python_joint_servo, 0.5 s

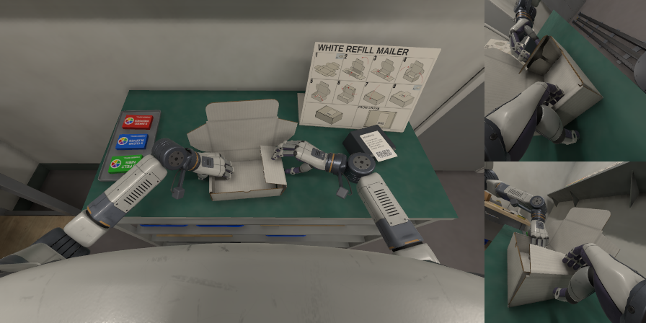R joints 0 30 -12 93 107 -56 -76, 457 -131 881, 15 65 -75, 41 65 64, 56, tips 15 12 125, 21 84 126, 4 82 125, -12 82 122, -28 84 109. L joints 15 31 -39 104 54 -63 -52, 438 95 819, 18 4 -98, -9 100 3, 71, tips 15 -4 124, 21 -90 125, 4 -90 125, -13 -91 122, -28 -93 108. Torso joints 790. Base. Head 0 60. Camera 114 1 1485, 50 0 -86, 0 -100 0
right.servo_j([-0.007, 0.520, -0.214, 1.630, 1.861, -0.976, -1.324])
right.gripper.move(0.056)
right.move_thumb(0.015, 0.012, 0.125)
right.move_index(0.021, 0.084, 0.126)
right.move_middle(0.004, 0.082, 0.125)
right.move_ring(-0.012, 0.082, 0.122)
right.move_little(-0.028, 0.084, 0.109)
left.servo_j([0.255, 0.548, -0.682, 1.810, 0.937, -1.106, -0.912])
left.gripper.move(0.071)
left.move_thumb(0.015, -0.004, 0.124)
left.move_index(0.021, -0.090, 0.125)
left.move_middle(0.004, -0.090, 0.125)
left.move_ring(-0.013, -0.091, 0.122)
left.move_little(-0.028, -0.093, 0.108)
torso.move(0.790)
base.move(0.000, 0.000, 0.000)
head.move(0.001, 1.046)

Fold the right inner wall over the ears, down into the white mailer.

right.servo_j([0.012, 0.528, -0.232, 1.634, 1.833, -0.971, -1.301])
right.gripper.move(0.059)
right.move_thumb(0.015, 0.011, 0.125)
right.move_index(0.022, 0.084, 0.126)
right.move_middle(0.003, 0.085, 0.126)
right.move_ring(-0.012, 0.083, 0.122)
right.move_little(-0.028, 0.086, 0.109)
left.servo_j([0.261, 0.533, -0.700, 1.788, 0.902, -1.114, -0.901])
left.gripper.move(0.077)
left.move_thumb(0.015, -0.003, 0.125)
left.move_index(0.023, -0.101, 0.124)
